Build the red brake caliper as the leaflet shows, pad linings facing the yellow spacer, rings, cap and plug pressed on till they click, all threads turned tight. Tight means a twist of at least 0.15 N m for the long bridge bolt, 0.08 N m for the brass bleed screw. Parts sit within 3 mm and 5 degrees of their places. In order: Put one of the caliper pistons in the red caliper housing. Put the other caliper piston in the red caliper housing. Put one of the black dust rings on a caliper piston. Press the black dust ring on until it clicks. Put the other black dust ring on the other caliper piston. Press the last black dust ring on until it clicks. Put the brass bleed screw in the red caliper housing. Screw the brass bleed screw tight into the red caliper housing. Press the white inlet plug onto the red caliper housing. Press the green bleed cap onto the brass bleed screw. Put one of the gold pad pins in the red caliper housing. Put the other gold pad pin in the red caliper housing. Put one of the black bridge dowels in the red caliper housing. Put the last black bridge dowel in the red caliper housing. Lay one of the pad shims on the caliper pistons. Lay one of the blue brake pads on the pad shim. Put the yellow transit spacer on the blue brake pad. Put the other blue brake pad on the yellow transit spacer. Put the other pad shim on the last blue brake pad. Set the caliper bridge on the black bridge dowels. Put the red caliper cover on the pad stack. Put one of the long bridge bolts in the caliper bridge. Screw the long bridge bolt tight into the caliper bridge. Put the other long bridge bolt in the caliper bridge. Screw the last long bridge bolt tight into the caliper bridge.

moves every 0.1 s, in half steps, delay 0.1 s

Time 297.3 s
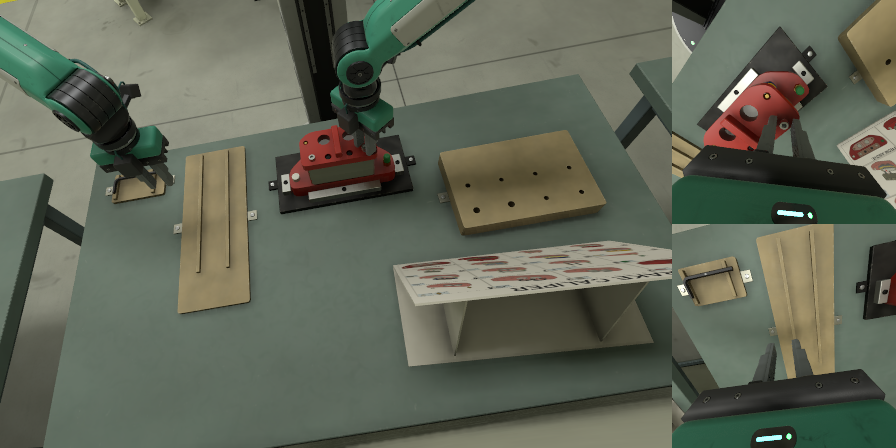C563 R397651354500600500599499513024e326556401 L496655371501600498582498443022e569545384

L502498502498388502500
L501498504498390502500
L501498504500390502500e506510501
L501498504500390502500
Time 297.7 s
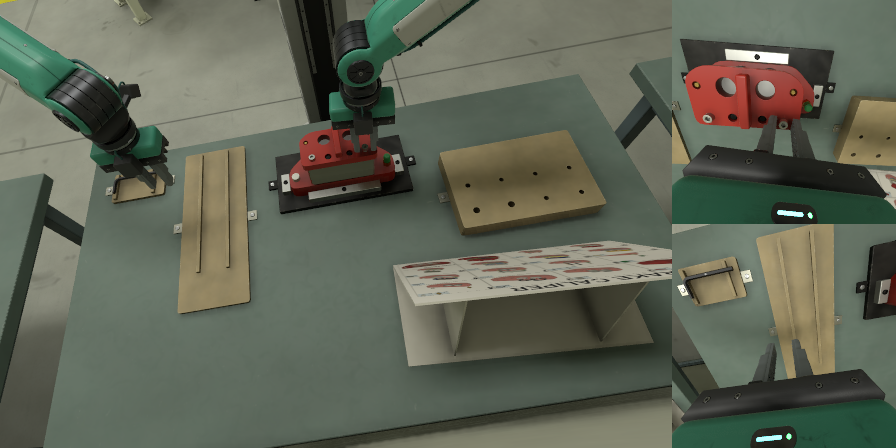C563 R397651354500600500599499513024e326557401 L497655371501600499598499522022e571546384

L500498502498388502500
L502498502498388500500e506508501
L502498502498390500500
L500498502498388502500
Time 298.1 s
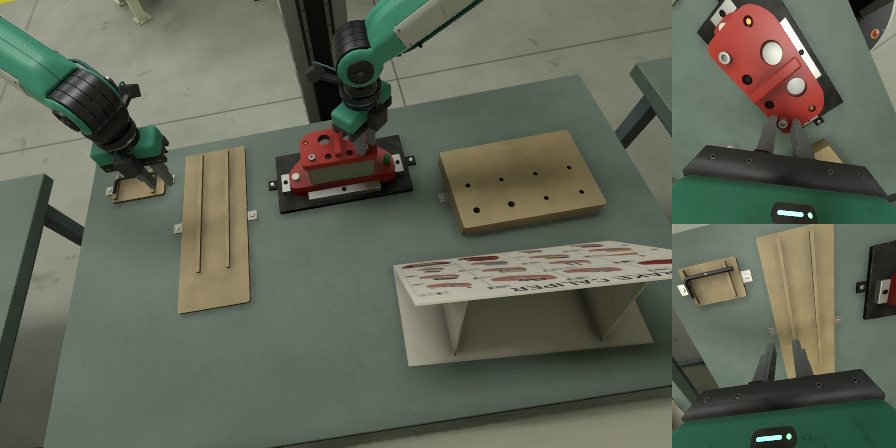C563 R397651354500600500599500513024e326556401 L497655370502600499558500582022e572548385

L501498504498386502500e509510502
L503498504498388502500
L500498502498390502500
L500498502500388502500e504512501
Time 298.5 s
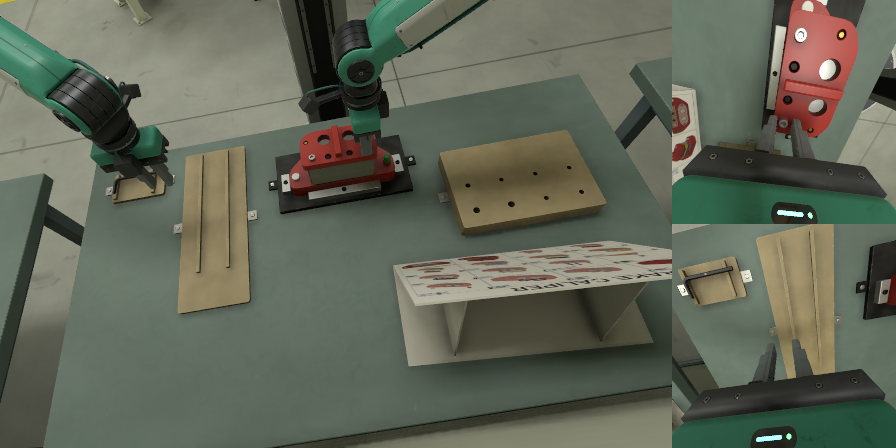C563 R397651354500600500599500513024e326556401 L497655371501600499477502597022e573550385

L502498502500388502500
L502498502498388500500
L503498504498390500500
L501498504498390502500e507512503
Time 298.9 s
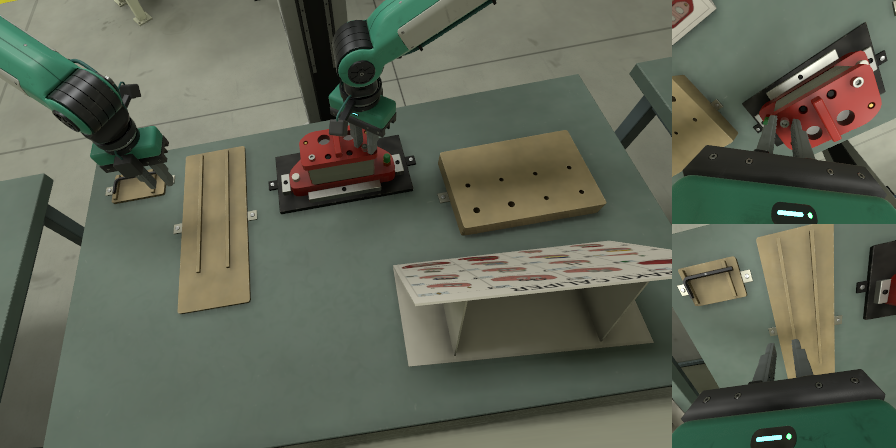C563 R397651354500600500599500513024e326556401 L497654370501600499413501549022e575553386

L501500504498388502500
L500498502500388500500
L500498502500390500500e507518503
L502498502498394500500
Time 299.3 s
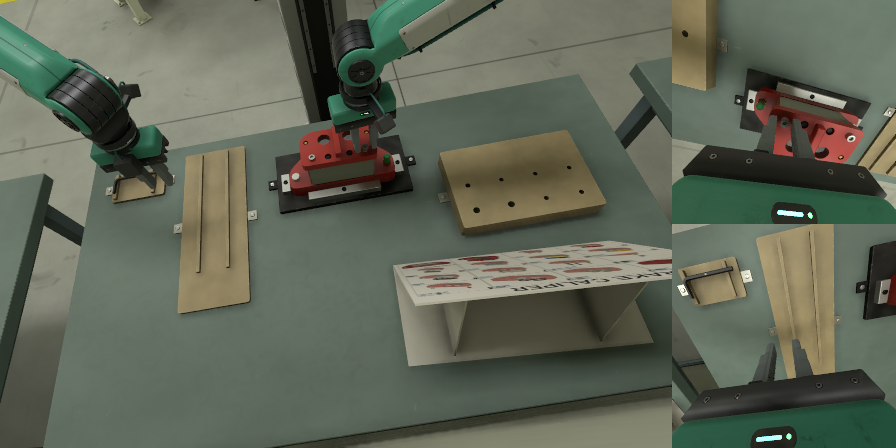C563 R397651354500600500599500513024e326556401 L496654371501600499405501468022e577556386

L503498504498404502500
L501498504498432502500e502508502
L500498502500468500500
L500498502
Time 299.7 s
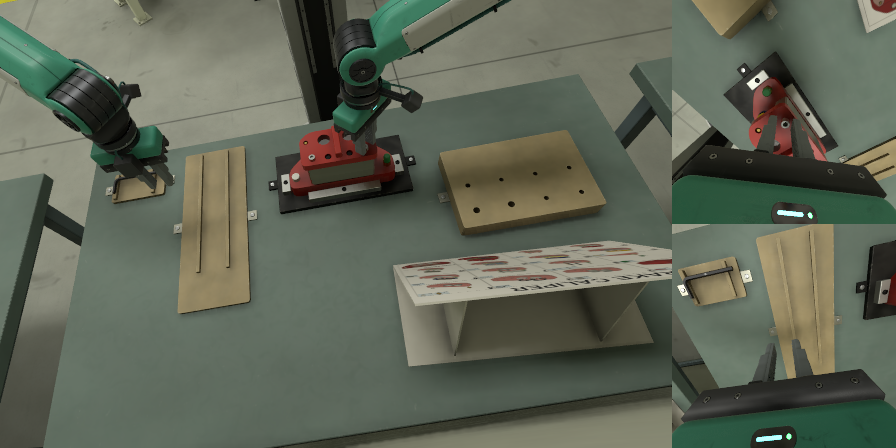C563 R397651354500600500599500513024e326556401 L497654371501600499441499419022e578559387

hold
hold
L503498504500500500478
hold
L500498502
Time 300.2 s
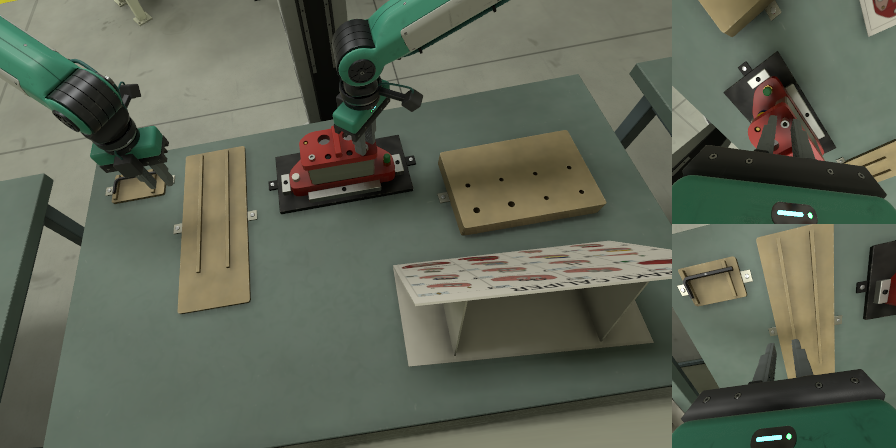C563 R397651354500600500599500513024e326556401 L497654371501600499441500419022e578559387

hold
L503500505500520500500
L503500505500554500500
L503500505502582498500
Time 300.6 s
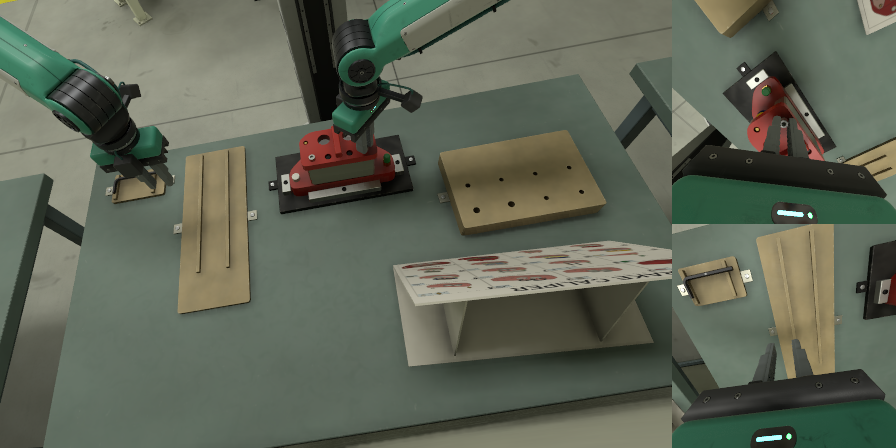C563 R397651354500600500599500513024e326556401 L496654370500600499433499426010e578558387

L503500505502602498500
L503500505502610498500e489482494
L503500505502612498500
L503500505502614498500
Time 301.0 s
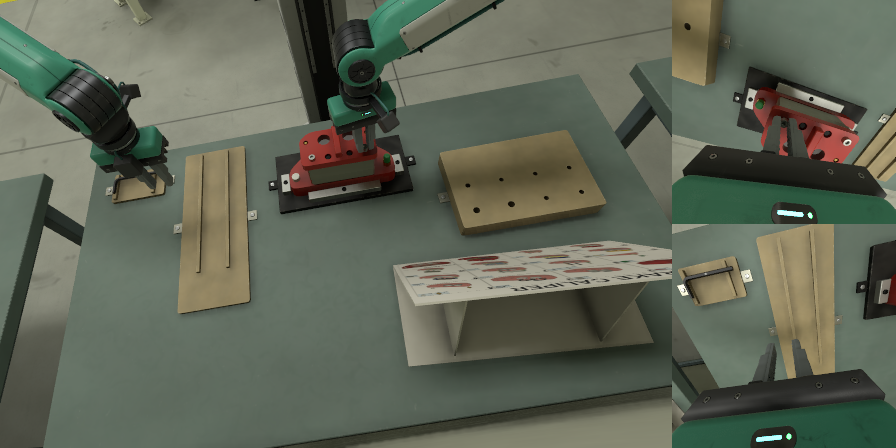C563 R397651354500600500599500513024e326556401 L496654370501600499400500493010e576555386

L503500505502612498500e491484496
L503500505502612498500
L503500505502612498500
L503500505502612498500
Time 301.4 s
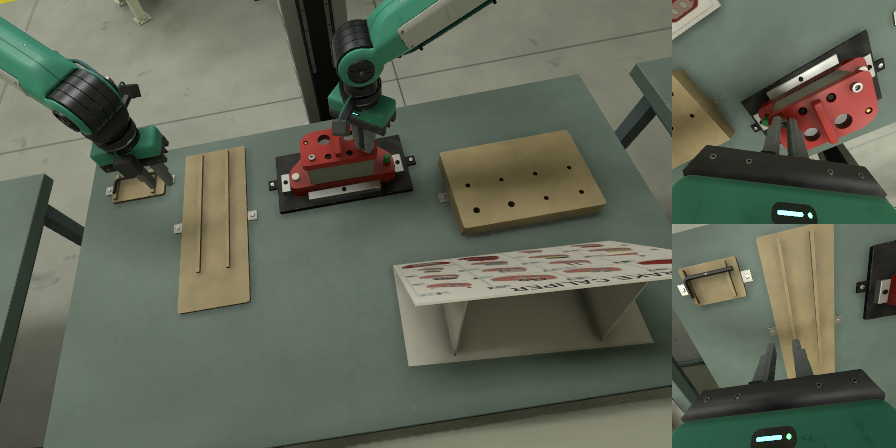C563 R396651354500600500599500513024e326556400 L496654370500600499427501569010e575552386

L503500505502614498500e485486495
L503500505502612498500
L503500505500614498500
L503500504500612498500
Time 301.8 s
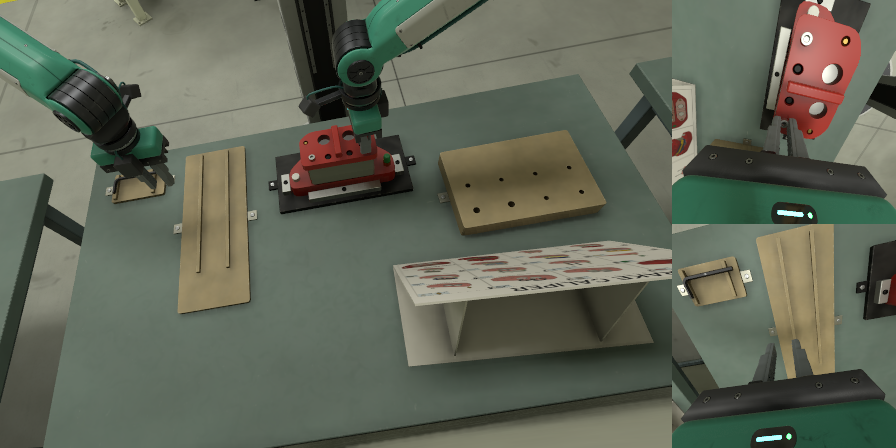C563 R396651354500600500599499513024e326557401 L496654370501600499492501600010e573550385

L503500504502612498500e489488496
L503500504502612498500
L503500504502612498500
L503500504502612498500e487488497
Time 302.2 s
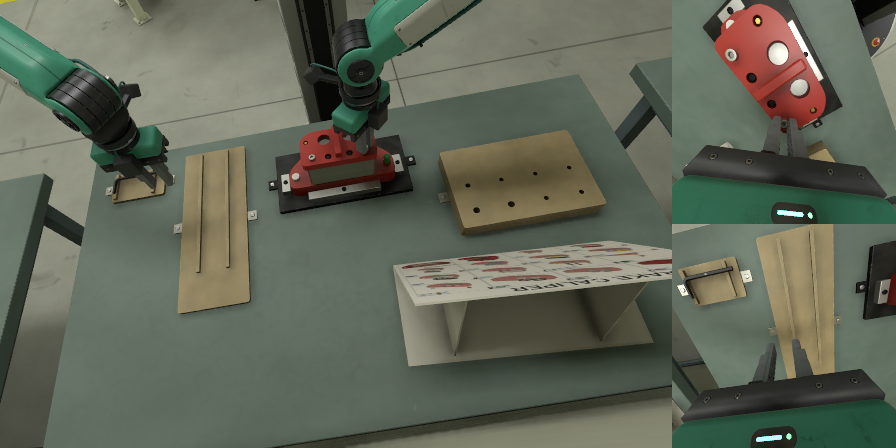C563 R397651354500600500599500513024e326556401 L496654370500600499569501573010e572547385

L503500504500610498500
L503500504500612498500
L503500504502612498500
L503500504502610498500
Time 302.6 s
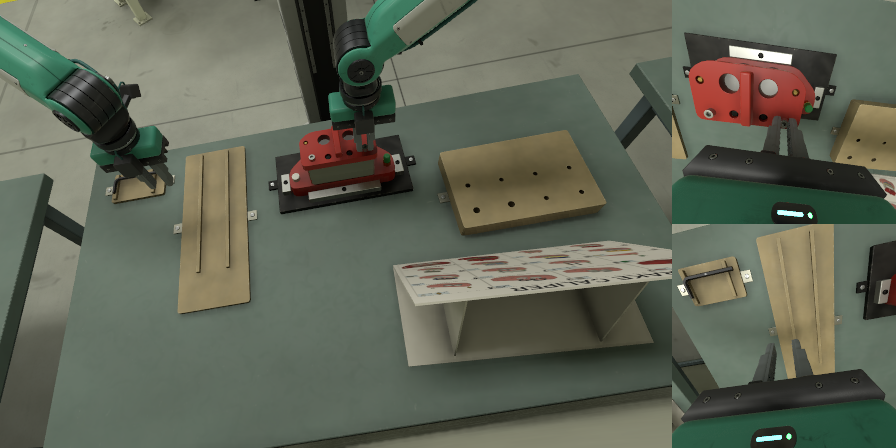C563 R396651354500600500599500513024e326556401 L496654370500600498600500497010e570545384

L503500504500612498500e491492498
L503500504500606498500
L503500504499596496500
L503500504500568498500
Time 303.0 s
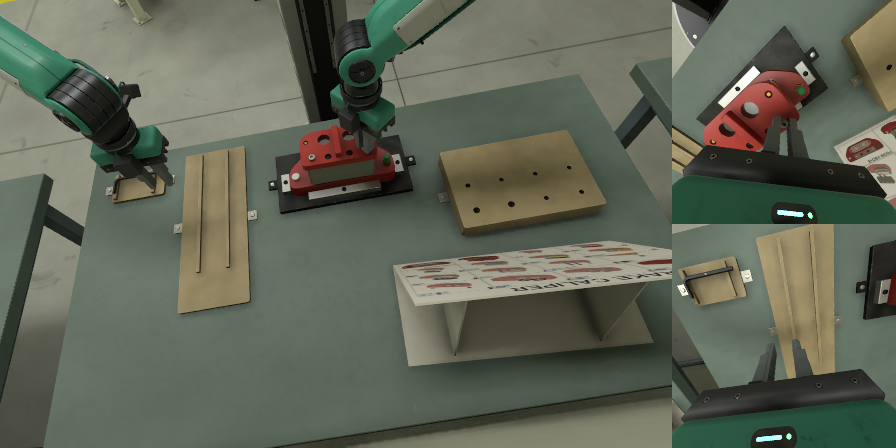C563 R397651354500600500599500513024e326556401 L496654370500600499566499425010e569543384

L501498504500532498500
hold
L501498504500500500500
hold
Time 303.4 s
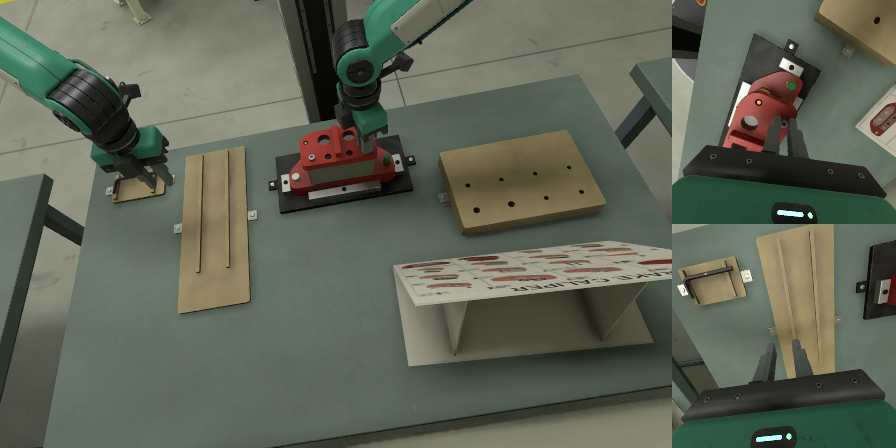C563 R397651354500600500599500513024e326556401 L496654370501600498540498408010e569543384

hold
L503498504500500500511
hold
hold
L500498502
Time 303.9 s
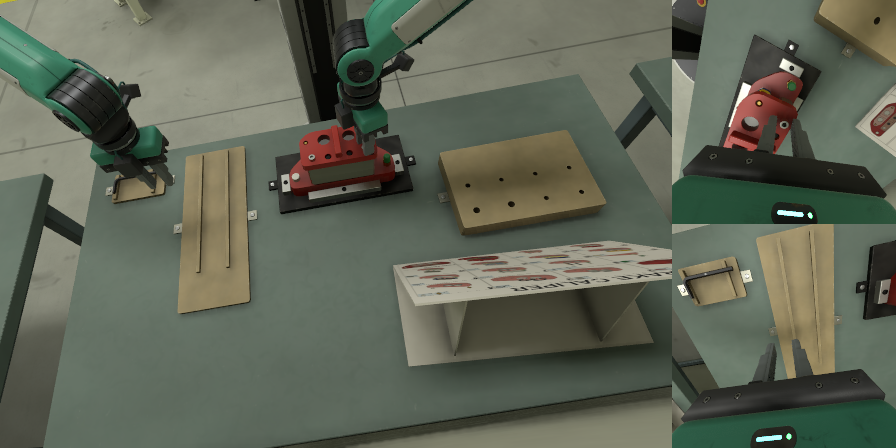C563 R397651354500600500599500513024e326556401 L497654371501600499540498408021e569543384

L500500502500480500500
L500500502500446502500
L500498502498418502500e500504500
L502498502498400500500
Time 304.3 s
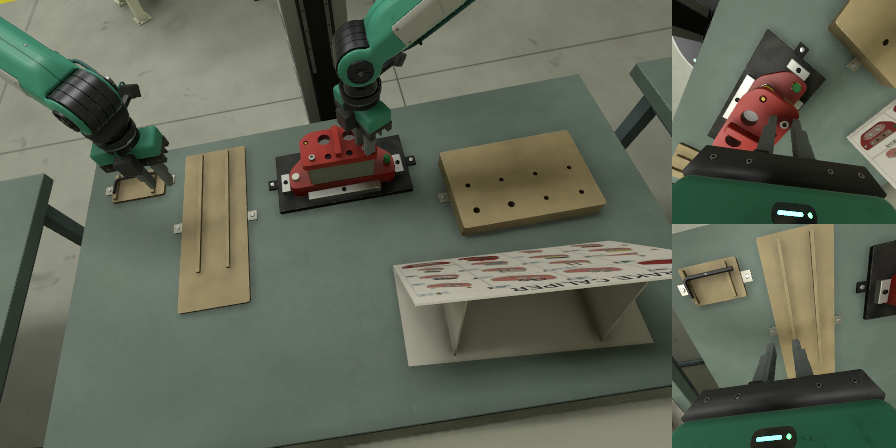C563 R397651354500600500599500513024e326556401 L497655371501600499569499428021e569544384

L500498502498390500500
L500498502498388502500e506510501
L503498504498388502500
L503500504500388502500e506512501
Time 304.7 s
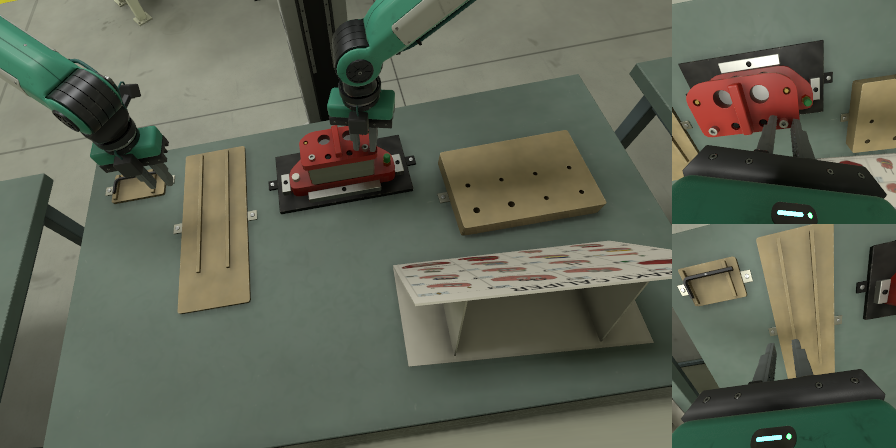C563 R397651354500600500599499513024e326556401 L496654370501600498600499492021e570545384

L501500504500390502500
L500498502498390502500
L500498502498390502500e504508501
L502498502498388502500
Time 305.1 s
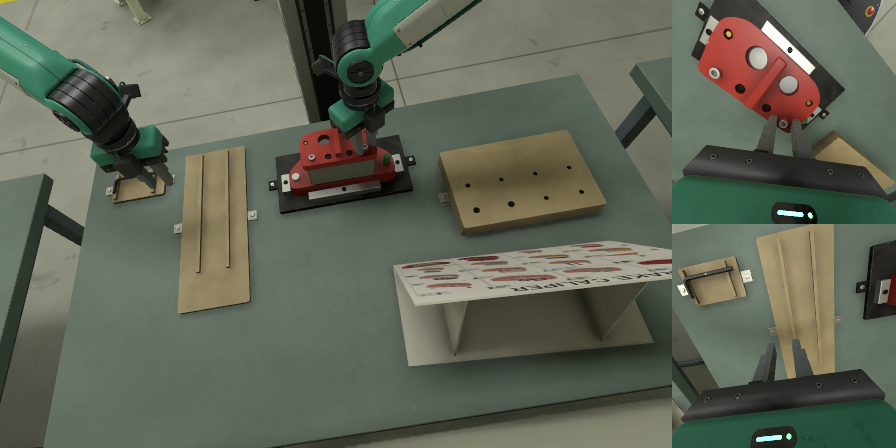C563 R397651354500600500599500513024e326557401 L496655371501600499566500575021e572547385

L502498502498388500500
L501498504498388500500e506510501
L501500504498390502500
L500500502498390502500
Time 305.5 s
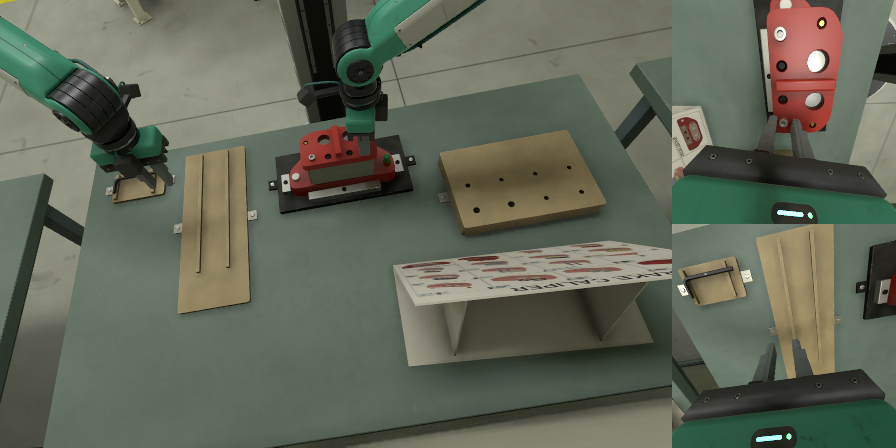C563 R397651354500600500599500513024e326556401 L496654371501600499498501600021e573549385

L502500502500390502500e504512501
L502498502500388502500
L501498504498388500500
L501498504498388500500
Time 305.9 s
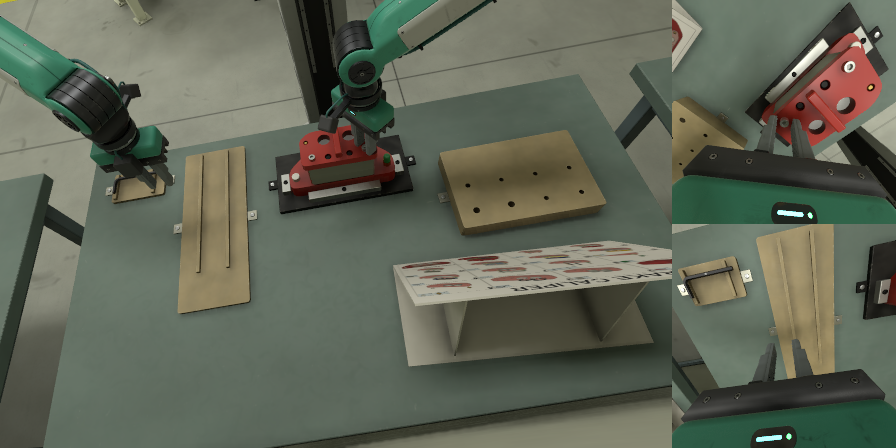C563 R397651354500600500599500513024e326556400 L497655370501600499425501566021e574552385

L500498502498390502500e505516503
L502500502498390502500
L502498502498390500500
L501498504500388500500e507518503
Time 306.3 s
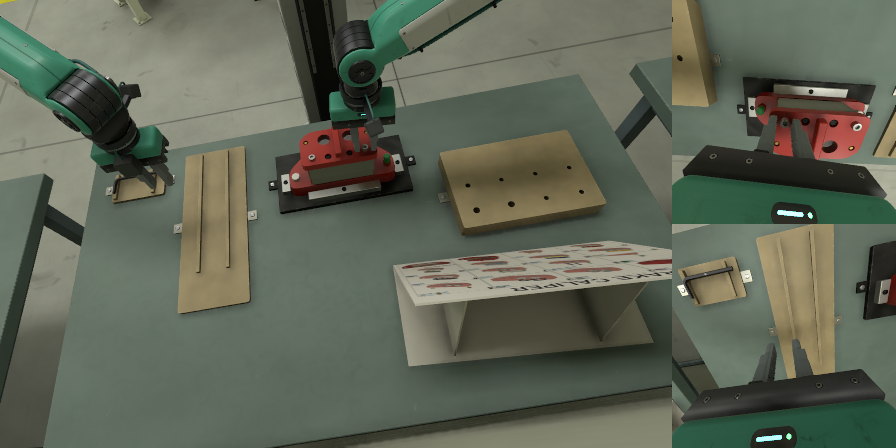C563 R397651354500600500599499513024e326556401 L496654370501600499402500479021e577556387

L501500504500394502500
L500500502498406502500e505516503
L502498502498432500500
L502498502500468500500
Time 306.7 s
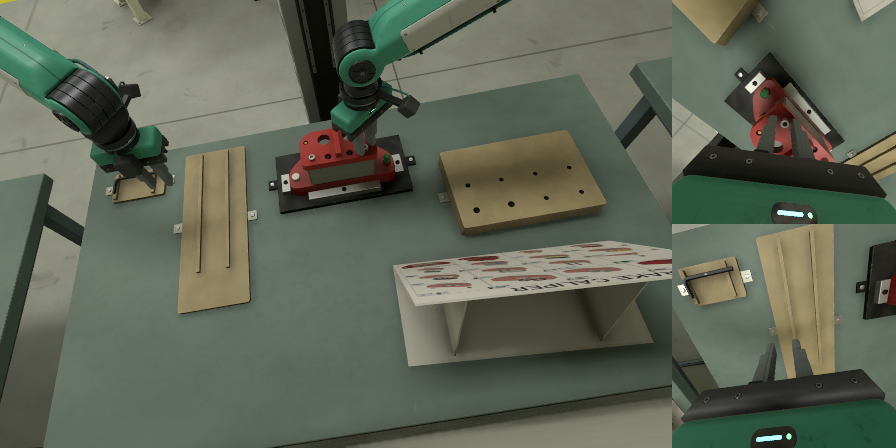C563 R397651354500600500599500513024e326556400 L496654370501600499438499422021e578559387

L501500504500492500500
hold
hold
L502498502500500500478
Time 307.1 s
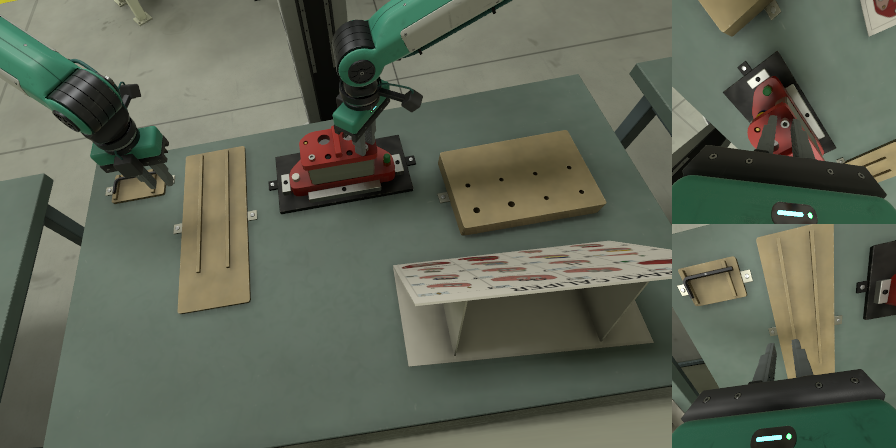C563 R397651354500600500599500513024e326556400 L496655371501600499441499419021e578560387

hold
hold
hold
L503498505500520500500
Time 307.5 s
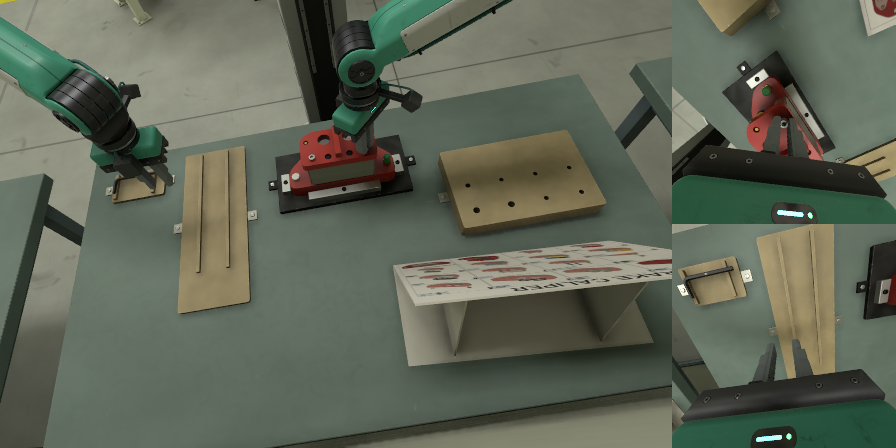C563 R396651354500600500599499513024e326556400 L496655370500600499441499419010e579560387

L503498504500554498500
L503498504502584498500e489486494
L503498504502600498500
L503498504502608498500e489482494
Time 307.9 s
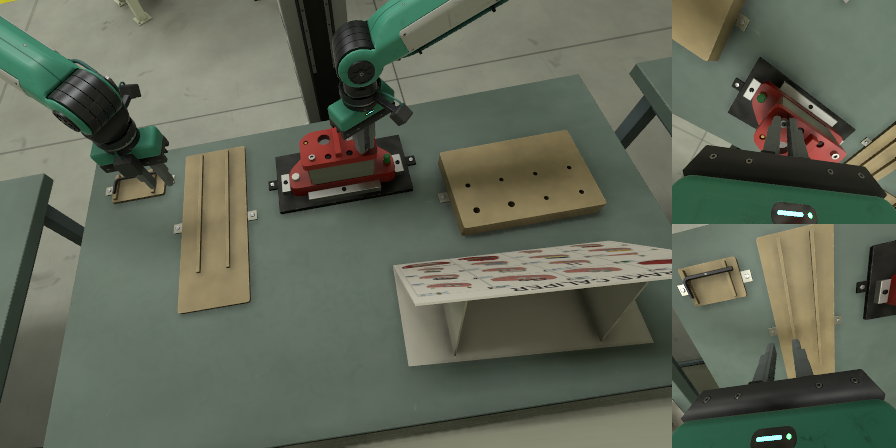C563 R397651354500600500599500513024e326556400 L496655370501600499412500453010e578558387

L503498504500614498500
L503498504500612498500
L503498504502612498500e487480495
L503498504502612498500
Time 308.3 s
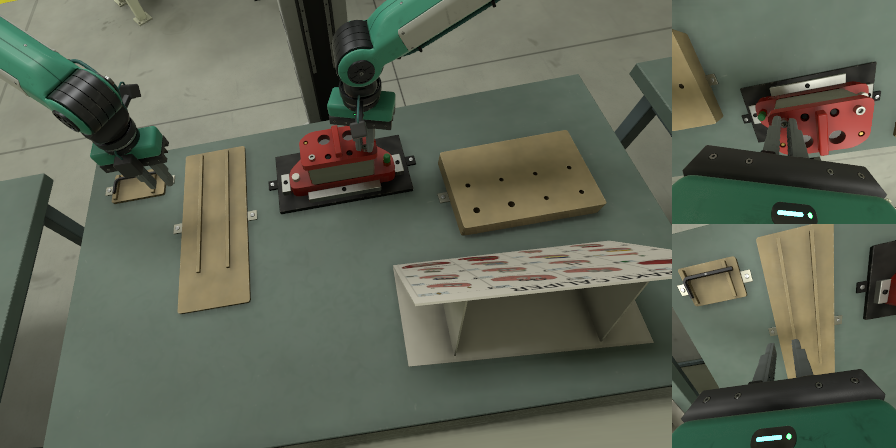C563 R397651354500600500599500513024e326556401 L496655370501600499410501544010e575553386

L503498504502612498500
L503498504502612498500
L503498504500612498500e489486496
L503498504500610498500
